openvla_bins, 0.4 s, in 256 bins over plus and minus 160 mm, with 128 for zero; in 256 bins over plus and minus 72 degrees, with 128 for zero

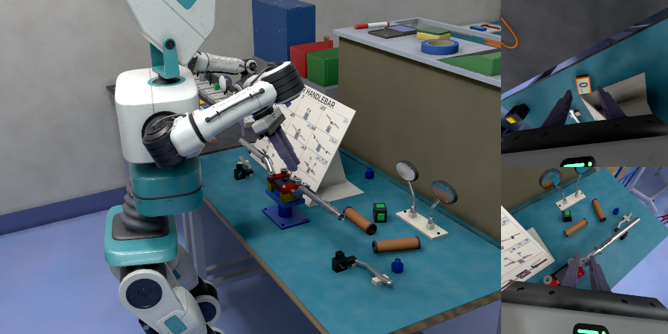R 125 -10 1749, 51 84 19, -35 40 -85, 23. L 7 -136 2371, 7 98 17, 99 -9 10, 62. Base. Camera 930, -5 -91 -41

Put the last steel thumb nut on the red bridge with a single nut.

109 155 151 127 105 117 0 128 128 128 128 128 128 123 128 128 128
